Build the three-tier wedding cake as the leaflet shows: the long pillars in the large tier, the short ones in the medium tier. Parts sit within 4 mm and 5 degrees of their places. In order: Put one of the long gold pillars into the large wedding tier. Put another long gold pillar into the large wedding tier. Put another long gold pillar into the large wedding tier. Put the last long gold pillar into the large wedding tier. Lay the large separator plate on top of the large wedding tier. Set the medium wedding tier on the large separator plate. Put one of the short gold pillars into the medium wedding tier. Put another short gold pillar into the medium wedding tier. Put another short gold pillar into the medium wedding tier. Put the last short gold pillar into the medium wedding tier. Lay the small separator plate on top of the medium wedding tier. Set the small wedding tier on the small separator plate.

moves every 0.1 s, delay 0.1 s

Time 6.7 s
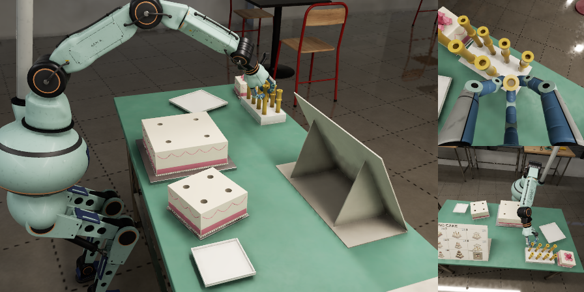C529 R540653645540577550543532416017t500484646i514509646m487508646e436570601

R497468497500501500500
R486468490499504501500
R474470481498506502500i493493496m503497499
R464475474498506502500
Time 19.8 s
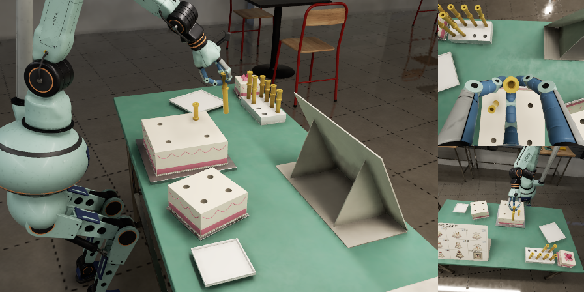C529 R494623584550585518488527405014t500484646i514508646m490506644e389531590

R474506455499510503500
R476509459499510503500i489488493
R482509470499508503500
R488508481499505502500
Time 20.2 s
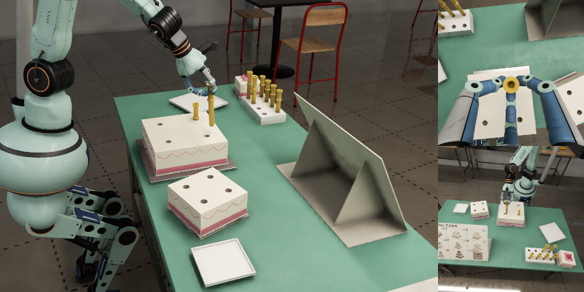C529 R486626569549586512476527407014t500484646i514508646m490506644e385530589

R495505490t500508496i491490494m504497498
Rt500507497i493491495m501499499
hold
Rt500508496
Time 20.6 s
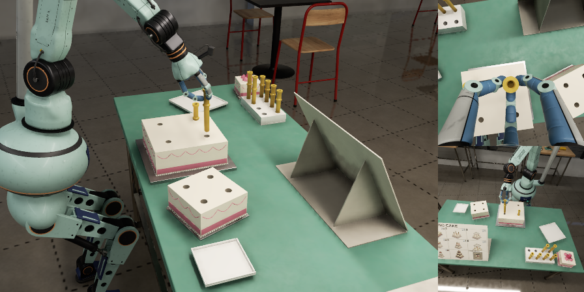C529 R484627567549587511474526407014t500483646i514507646m489506644e385530589

hold
hold
hold
R500506501t500509496i492490494m503498499
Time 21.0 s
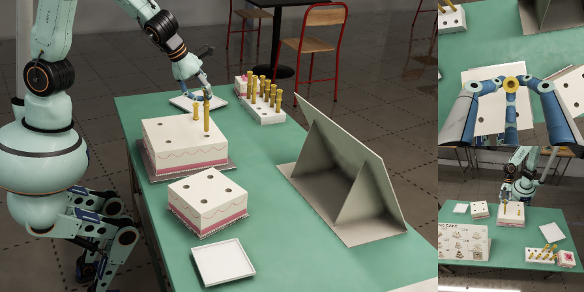C529 R484627567548587510474526407014t500484646i514507646m489506644e385530589

R500511501499500500500
R501512501t500510496i491490494
R500510500
R500508500m503497498
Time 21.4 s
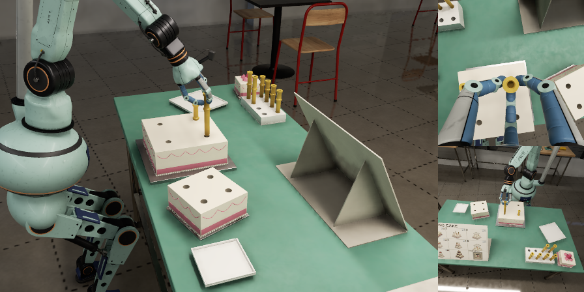C529 R485632567548587510474525407014t500484646i514507646m489506644e387530588

R499507500i490489493m504497498
R500504500t501511495
hold
R500500500
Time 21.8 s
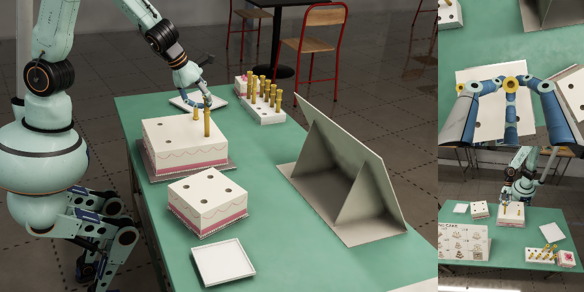C529 R484634567548587510474525407014t500484646i514507646m489506644e388531588

hold
R500502500t501511495i489488493m505496498
R500511500t501511495
R500522500
R500531500
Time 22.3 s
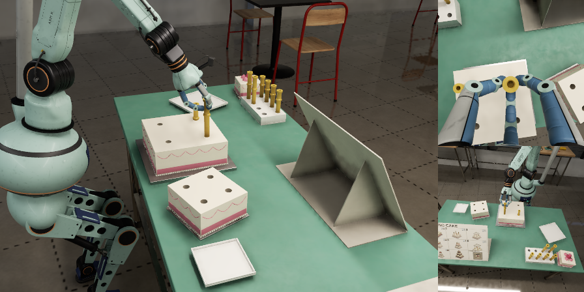C529 R484638567548587510474525407014t500484646i515507646m490505645e391531587

R500535500t501509496i490490493m502498498
R500531500t501507497i492492495m500499500
R499524500t501508497
R499516500t501509496
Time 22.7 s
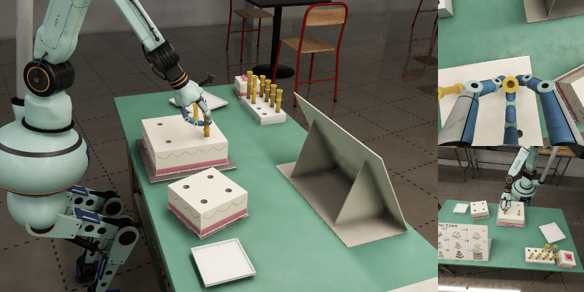C529 R484652567548587510474525407015t500483647i514507646m489506645e399535585

R499510500t501509496m501498499
R500504500
R500501500t501510495i492491494
Rt501511495i490490494m503498499
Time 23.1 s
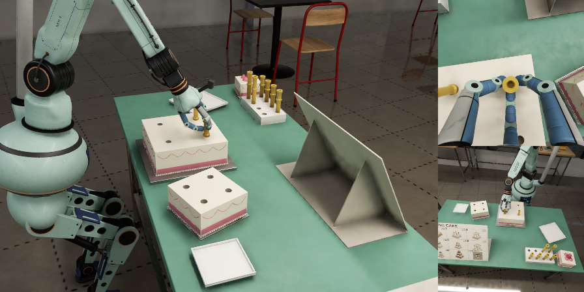C529 R484654567549587510474525407014t500484646i514507646m489505645e401536584

Rt501512494i489489492m504497497
Rt501509496i491491495m503497498
Rt500503499i497497499m501499500
Rt500499500i501501500m499501500
Rt500497500i503502500m497502501
Rt500495499i504502499m495503500
Rt500492500i507504500m491505502
Rt500494500i505504500m492505501
